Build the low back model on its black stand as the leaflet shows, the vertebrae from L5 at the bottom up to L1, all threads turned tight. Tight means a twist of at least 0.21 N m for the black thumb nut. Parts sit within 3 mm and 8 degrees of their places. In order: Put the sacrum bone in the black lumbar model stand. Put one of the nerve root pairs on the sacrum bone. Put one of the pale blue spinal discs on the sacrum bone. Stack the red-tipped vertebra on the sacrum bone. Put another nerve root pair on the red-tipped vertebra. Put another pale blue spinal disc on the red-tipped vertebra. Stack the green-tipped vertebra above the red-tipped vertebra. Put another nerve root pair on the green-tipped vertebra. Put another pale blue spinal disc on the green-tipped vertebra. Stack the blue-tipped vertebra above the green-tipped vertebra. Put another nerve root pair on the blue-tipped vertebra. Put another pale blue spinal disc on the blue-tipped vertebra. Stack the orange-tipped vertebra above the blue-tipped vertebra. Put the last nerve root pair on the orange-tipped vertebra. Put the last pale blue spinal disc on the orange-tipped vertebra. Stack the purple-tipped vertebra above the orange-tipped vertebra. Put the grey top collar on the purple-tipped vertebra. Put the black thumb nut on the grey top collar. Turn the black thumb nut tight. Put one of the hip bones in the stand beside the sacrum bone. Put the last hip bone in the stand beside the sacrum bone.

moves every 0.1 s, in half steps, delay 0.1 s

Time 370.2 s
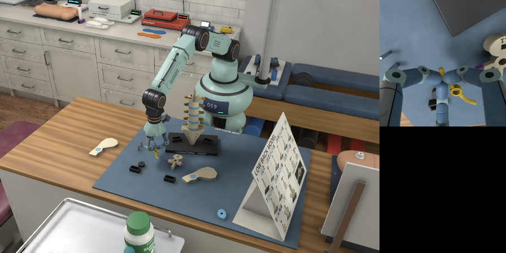C535 R471745564499600499539500408005t500490632i510506632m491504632e513641629

R516390538500550498500
R520392540502552498500i496496497m504501498
R526396543502554498500
R533398544502556500500
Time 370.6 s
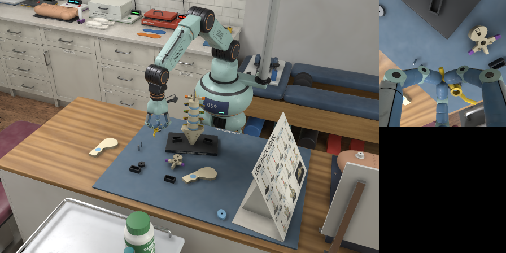C535 R474721572499600499504499400005t500490632i510505632m491504632e518625639

R543400545502560500500
R554406542502562498500
R564412537502566498500
R573416536502570498500
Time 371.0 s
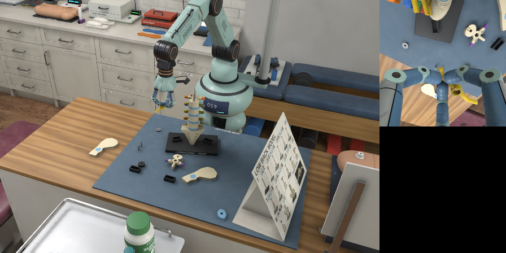C535 R483700581499600500461499408005t500490632i510505632m491504632e527610651

R583424533502572498500
R589430530500574500500
R590440528500574500500
R585452529502570498500
